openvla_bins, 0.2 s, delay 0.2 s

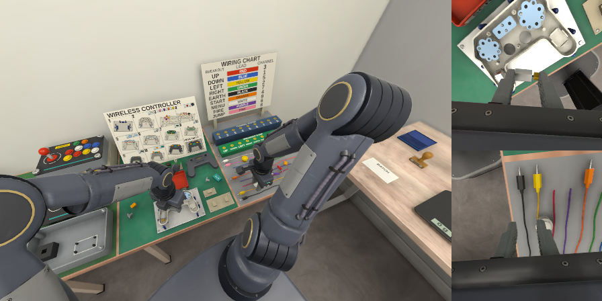R 133 148 731, 0 66 75, -37 -70 61, 28. L -199 219 656, -1 66 75, 95 25 -21, 33. Base. Camera 1528, 0 -66 -75

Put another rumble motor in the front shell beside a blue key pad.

128 128 128 128 128 128 64 139 126 133 128 147 151 67 128 128 128
